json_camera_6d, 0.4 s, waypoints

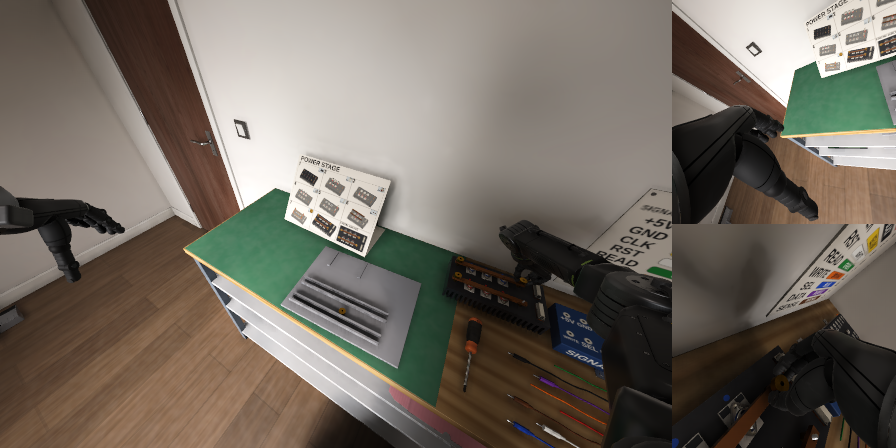R 580 170 695, 1 76 66, 98 13 -17, 17, tips 10 24 104, 19 54 105, 4 54 106, -8 36 47, -18 35 43. L -377 40 352, 0 76 65, 13 64 -75, 81, tips 13 10 103, 18 -89 104, 3 -90 105, -11 -90 102, -24 -88 86. Base. Camera 664, 0 -76 -65
{"right": {"position": [0.580, 0.170, 0.695], "rotation": [0.214, -0.642, 0.736, 0.977, 0.133, -0.168], "gripper": 0.017, "thumb": [0.010, 0.024, 0.104], "index": [0.019, 0.054, 0.105], "middle": [0.004, 0.054, 0.106], "ring": [-0.008, 0.036, 0.047], "little": [-0.018, 0.035, 0.043]}, "left": {"position": [-0.377, 0.040, 0.352], "rotation": [0.992, -0.084, 0.098, 0.129, 0.643, -0.755], "gripper": 0.081, "thumb": [0.013, 0.010, 0.103], "index": [0.018, -0.089, 0.104], "middle": [0.003, -0.090, 0.105], "ring": [-0.011, -0.090, 0.102], "little": [-0.024, -0.088, 0.086]}, "base": [0.000, 0.000, 0.000]}

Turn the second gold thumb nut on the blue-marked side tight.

{"right": {"position": [0.581, 0.172, 0.693], "rotation": [-0.650, -0.499, 0.573, 0.760, -0.427, 0.490], "gripper": 0.025, "thumb": [0.012, 0.020, 0.104], "index": [0.020, 0.057, 0.105], "middle": [0.005, 0.058, 0.105], "ring": [-0.008, 0.034, 0.052], "little": [-0.017, 0.032, 0.047]}, "left": {"position": [-0.376, 0.040, 0.352], "rotation": [0.992, -0.084, 0.098, 0.129, 0.644, -0.754], "gripper": 0.081, "thumb": [0.013, 0.010, 0.103], "index": [0.018, -0.089, 0.104], "middle": [0.003, -0.090, 0.105], "ring": [-0.011, -0.090, 0.102], "little": [-0.024, -0.088, 0.086]}, "base": [0.000, 0.000, 0.000]}
